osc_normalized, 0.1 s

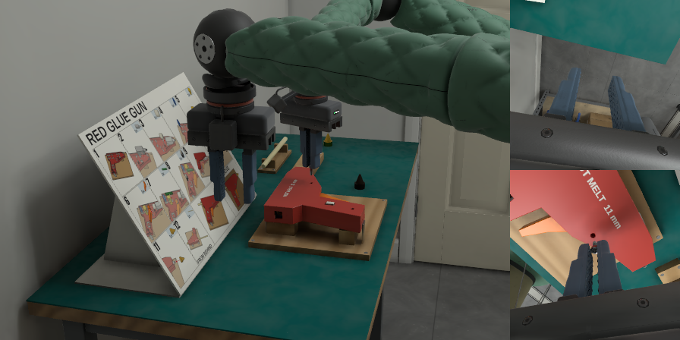R 682 43 118, -1 -1 -100, 87 -49 0, 8. L 757 430 212, 0 0 -100, -99 13 0, 32. Base. Camera 573 1326 594, 16 -92 -36, -99 -16 -3

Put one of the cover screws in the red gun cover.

[0.000, 0.003, -0.011, 0.000, 0.000, 0.000, 1.00, 0.001, -0.004, 0.001, 0.000, 0.000, 0.000, 0.42, 0.000, 0.000, 0.000]
